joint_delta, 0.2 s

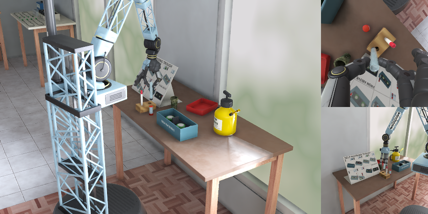R joints 8 25 16 132 -10 25 -97, 523 65 958, -2 4 -100, -39 92 4, 15, tips 0 -21 175, 30 97 175, 0 17 177, -30 102 173. Torso joints 561. Base. Camera -1076 -1656 1855, 64 65 -41, 71 -70 0

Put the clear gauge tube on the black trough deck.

R569477513514507515440486t500510497i500498501m500484494r500496502 B500500500
